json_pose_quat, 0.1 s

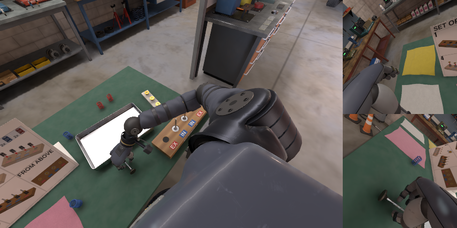R 368 -61 20, -1 0 -100, 7 100 0, 11, tips 15 29 125, 15 65 126, 7 44 74, -10 40 66, -21 39 59. L 370 560 341, 0 0 -100, -82 -57 0, 96, tips 15 12 123, 21 -106 124, 4 -106 125, -13 -107 122, -28 -104 102. Base. Head -50 55. Camera 96 -55 674, 37 -44 -82, -77 -64 0
{"right": {"position": [0.368, -0.061, 0.020], "rotation": [0.004, -0.034, -0.999, -0.001], "gripper": 0.011, "thumb": [0.015, 0.029, 0.125], "index": [0.015, 0.065, 0.126], "middle": [0.007, 0.044, 0.074], "ring": [-0.010, 0.040, 0.066], "little": [-0.021, 0.039, 0.059]}, "left": {"position": [0.370, 0.560, 0.341], "rotation": [0.001, 0.886, -0.463, 0.000], "gripper": 0.096, "thumb": [0.015, 0.012, 0.123], "index": [0.021, -0.106, 0.124], "middle": [0.004, -0.106, 0.125], "ring": [-0.013, -0.107, 0.122], "little": [-0.028, -0.104, 0.102]}, "base": [0.000, 0.000, 0.000], "head": [-0.872, 0.959]}

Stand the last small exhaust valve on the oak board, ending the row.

{"right": {"position": [0.369, -0.061, 0.019], "rotation": [0.001, -0.034, -0.999, -0.001], "middle": [0.007, 0.044, 0.073]}}
